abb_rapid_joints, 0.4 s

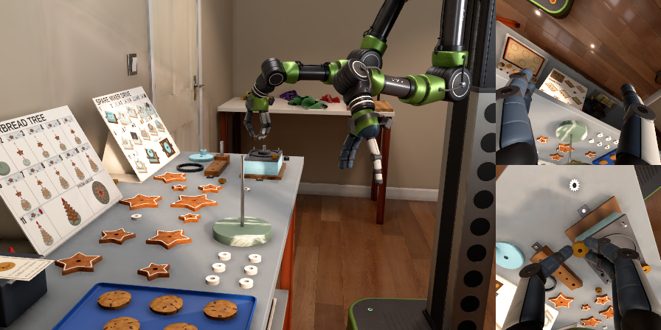R joints -19 19 73 -34 -71 -118, 611 -94 966, -1 1 -100, -80 60 1, 16, tips 0 -16 145, 12 17 147, -12 17 147. L joints 30 -9 109 -40 -94 -102, 337 446 983, 0 0 -100, -39 92 0, 126, tips 0 75 145, 12 -74 147, -12 -74 147. Torso joints 816. Base. Camera 574 1664 1302, 4 -97 -25, -100 -4 1
T_ROB_R: MoveAbsJ [-19.5,19.2,72.8,-34.1,-71.1,-118.2], vmax, fine, tool0;
T_ROB_R: g_MoveTo 15.7;
T_ROB_R: Set_thumb [0.0,-16.1,145.4];
T_ROB_R: Set_index [11.5,16.8,146.5];
T_ROB_R: Set_middle [-11.5,16.6,146.8];
T_ROB_L: MoveAbsJ [29.6,-8.8,109.3,-39.7,-93.7,-102.0], vmax, fine, tool0;
T_ROB_L: g_MoveTo 126.1;
T_ROB_L: Set_thumb [0.0,75.2,145.4];
T_ROB_L: Set_index [11.5,-74.1,146.5];
T_ROB_L: Set_middle [-11.5,-74.1,146.5];
Set_torso [816.0];
Set_base [0.0,0.0,0.0];

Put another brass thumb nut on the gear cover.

T_ROB_R: MoveAbsJ [-21.1,22.6,65.3,-35.0,-68.6,-114.1], vmax, fine, tool0;
T_ROB_R: g_MoveTo 1.2;
T_ROB_R: Set_thumb [0.0,-8.2,142.5];
T_ROB_R: Set_index [11.5,10.9,144.6];
T_ROB_R: Set_middle [-11.5,8.9,144.2];
T_ROB_L: MoveAbsJ [29.6,-8.8,109.4,-39.7,-93.7,-102.0], vmax, fine, tool0;
Set_base [-0.1,-0.1,0.0];
